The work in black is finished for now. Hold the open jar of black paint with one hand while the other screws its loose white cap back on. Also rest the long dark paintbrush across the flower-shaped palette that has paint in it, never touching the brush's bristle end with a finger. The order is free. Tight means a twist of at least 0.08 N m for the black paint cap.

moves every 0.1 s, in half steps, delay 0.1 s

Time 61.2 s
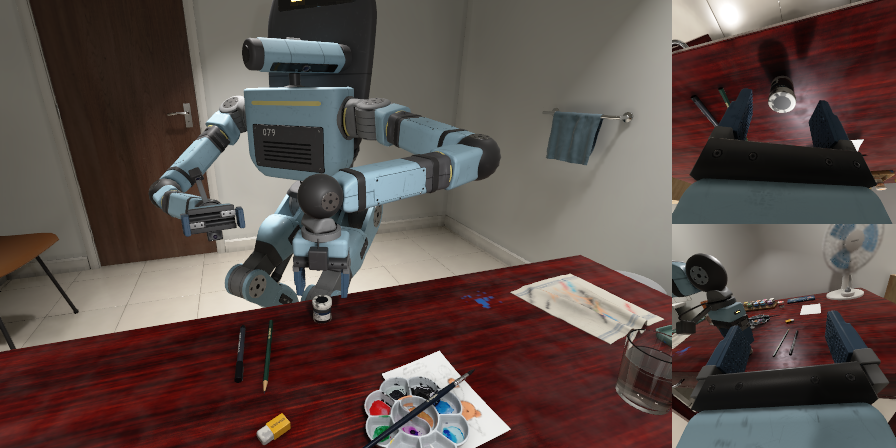C521 R441558416539479410408500461094e361577535 L495584395500600500599500489071e579533448

L511440550
L515444558500500500507
L516454556
L512466548
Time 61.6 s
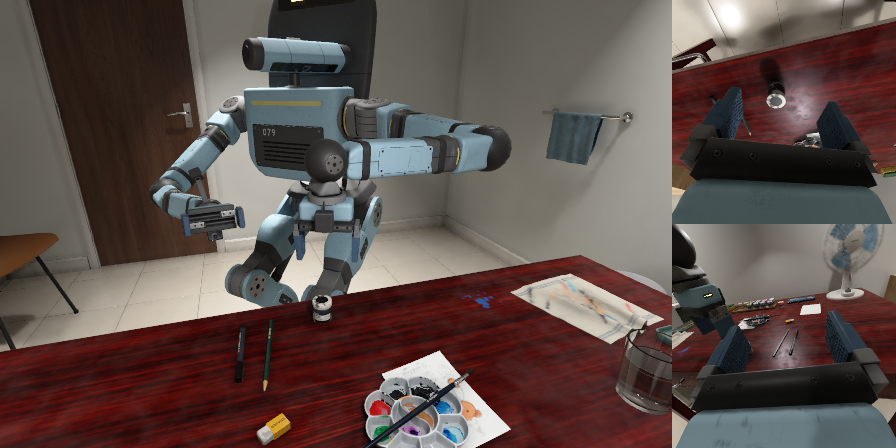C521 R441558416539479410408500461094e361577535 L498571406500600499599500489093e586529452

L508478533
L505486521
L503494510
hold
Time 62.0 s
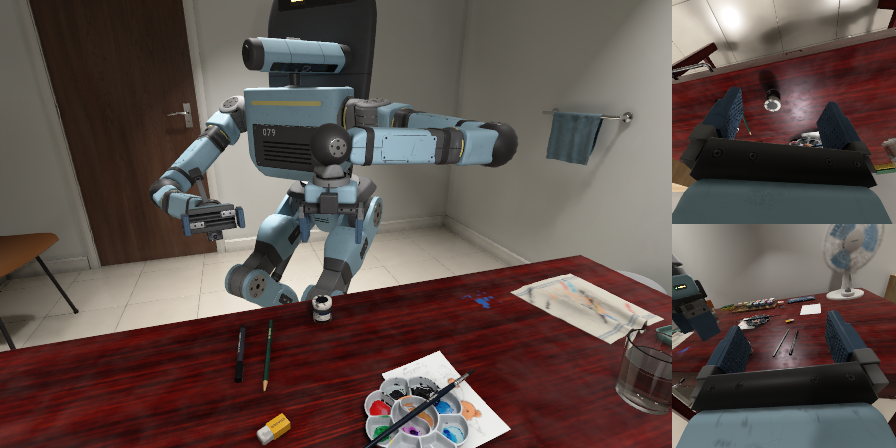C521 R441558416539479410408500461094e361577535 L499566413500600499599500489093e590527454

hold
hold
hold
hold
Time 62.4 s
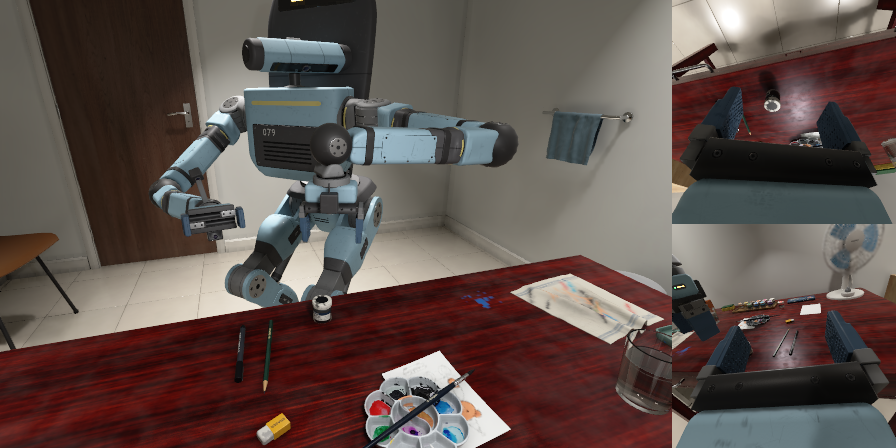C521 R441558416539479410408500461094e361577535 L500566413500600500599500489093e591527454

L500500500
hold
hold
hold
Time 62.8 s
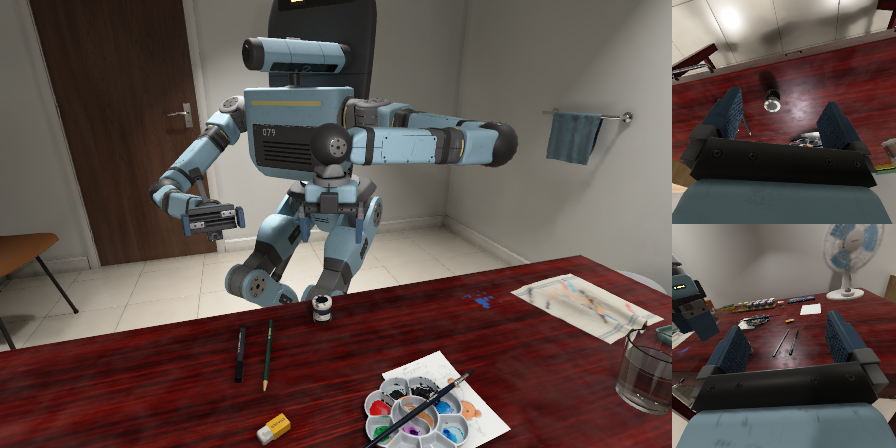C521 R441558416539479410408500461094e361577535 L500567413500600500599500489093e591527454

done
